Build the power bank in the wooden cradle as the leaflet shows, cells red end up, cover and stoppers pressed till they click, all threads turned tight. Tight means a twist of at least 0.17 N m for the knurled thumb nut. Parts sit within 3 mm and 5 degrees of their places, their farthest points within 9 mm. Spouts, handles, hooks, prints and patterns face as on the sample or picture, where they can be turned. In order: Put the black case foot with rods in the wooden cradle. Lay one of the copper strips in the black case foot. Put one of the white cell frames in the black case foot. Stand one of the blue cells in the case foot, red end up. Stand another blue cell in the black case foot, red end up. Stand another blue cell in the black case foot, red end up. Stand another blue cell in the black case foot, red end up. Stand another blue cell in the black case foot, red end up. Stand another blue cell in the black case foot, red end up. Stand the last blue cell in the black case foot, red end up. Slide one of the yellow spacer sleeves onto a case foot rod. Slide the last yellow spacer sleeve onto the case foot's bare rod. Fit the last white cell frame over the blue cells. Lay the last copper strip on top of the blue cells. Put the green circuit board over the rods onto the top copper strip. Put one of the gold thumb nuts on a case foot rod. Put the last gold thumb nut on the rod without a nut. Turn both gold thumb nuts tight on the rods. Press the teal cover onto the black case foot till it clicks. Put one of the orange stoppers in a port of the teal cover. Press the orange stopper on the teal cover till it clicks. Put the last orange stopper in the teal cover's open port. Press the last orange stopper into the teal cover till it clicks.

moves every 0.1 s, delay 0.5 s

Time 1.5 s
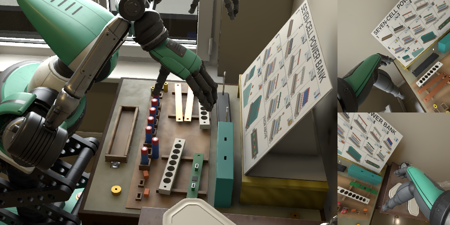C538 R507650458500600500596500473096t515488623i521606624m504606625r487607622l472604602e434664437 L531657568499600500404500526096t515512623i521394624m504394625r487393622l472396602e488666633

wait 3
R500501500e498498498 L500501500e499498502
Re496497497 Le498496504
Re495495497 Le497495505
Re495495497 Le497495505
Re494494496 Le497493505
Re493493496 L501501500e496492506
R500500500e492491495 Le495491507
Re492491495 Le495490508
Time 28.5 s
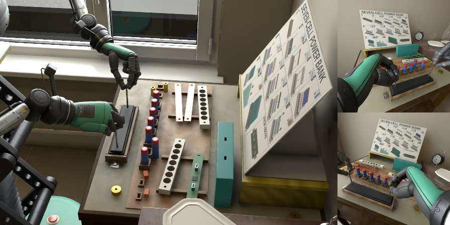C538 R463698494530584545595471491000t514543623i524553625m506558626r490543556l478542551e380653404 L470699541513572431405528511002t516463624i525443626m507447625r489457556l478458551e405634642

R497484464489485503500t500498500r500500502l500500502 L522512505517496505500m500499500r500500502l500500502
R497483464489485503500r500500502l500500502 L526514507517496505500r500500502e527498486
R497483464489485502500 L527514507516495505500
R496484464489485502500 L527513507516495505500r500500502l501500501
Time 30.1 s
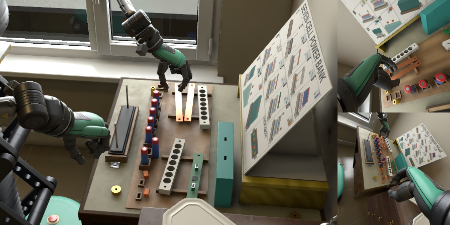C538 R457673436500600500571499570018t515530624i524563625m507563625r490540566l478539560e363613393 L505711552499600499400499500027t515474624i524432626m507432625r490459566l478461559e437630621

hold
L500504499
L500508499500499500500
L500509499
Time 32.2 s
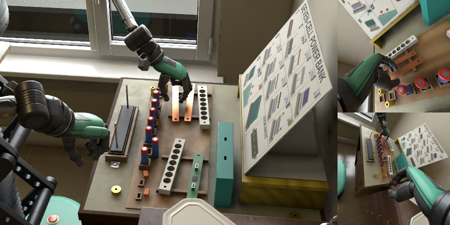C538 R457673435500600499569501572018t515530624i524563625m507563625r490540566l478539560e363613393 L504720553499600500400499499027t515474624i524432626m507432625r490459566l479461559e438635618

hold
L500505499500501500500e503499497
L500510497
L501511497500501501500
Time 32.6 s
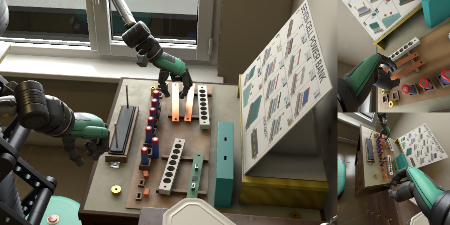C538 R457673435500600499569501572018t515530624i524563625m507563625r490540566l478539560e363613393 L505718554503600500400503499027t515474624i524432626m507432625r490459566l479461559e437635620

L501510498500501501500
L500507500
L499505500
hold
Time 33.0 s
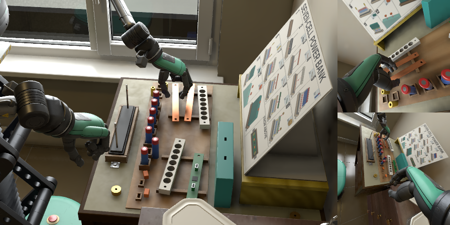C538 R457673435500600499569501572018t515530624i524563625m507563625r490540566l478539560e363613393 L505718554504600500400504499027t515474624i524432626m507432625r490459566l479461559e437635619

L500501500
hold
hold
L500500500
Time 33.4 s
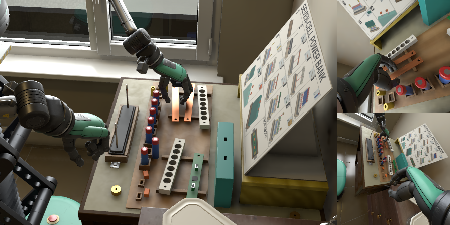C538 R457673435500600499569501572018t515530624i524563625m507563625r490540566l478539560e363613393 L505723553503600500400503501027t515474624i524432626m507432625r490459566l479461559e438636618

hold
Lt500497500i500504500m500502500
Lt500495500i500506500m500505500
Lt500495500i500506500
Lt500495500i500507500m500505500
Lt500496500i500507499m500505500
Lt500501500i500501499m500505500
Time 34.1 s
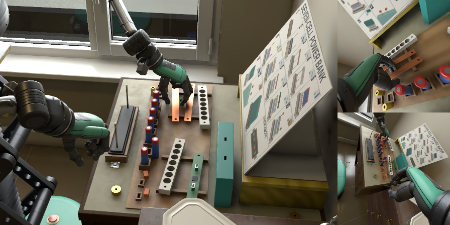C538 R457673435500600499569501572018t515530624i524563625m507563625r490540566l478539560e363613393 L505723553503600500400503500027t515474624i524432626m507432625r490459566l479461559e438637617

Lt500496499i499503499m500501500
Lt501490497i499504498m500501498r500500498l500500498
Lt502486496i499506499m499502498r500500497
Lm499503498l501500497
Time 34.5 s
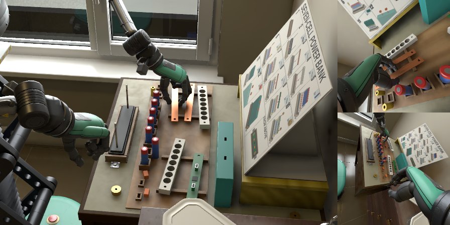C538 R457673435500600499569501572018t515530624i524563625m507563625r490540566l478539560e363613393 L505723553503600500400503500017t515470625i524438626m507437625r490459566l479461559e438637617

Lt501489497m499504498r500500497
Li499507498r500500497l501499497
hold
L500498500r500500497l500500498
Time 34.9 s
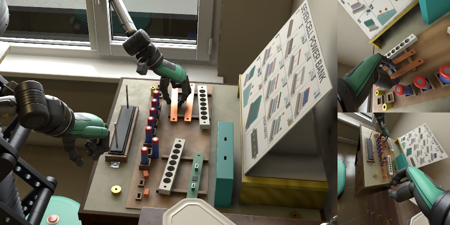C538 R457673435500600499569501572018t515530624i524563625m507563625r490540566l478539560e363613393 L505723553503600500400503500016t515470625i524439626m507438625r490459565l479461559e438637617

L500489500l500500498
L500479500r500499497l500500498
L498470498
L495465496m500504499r500499497l500499498
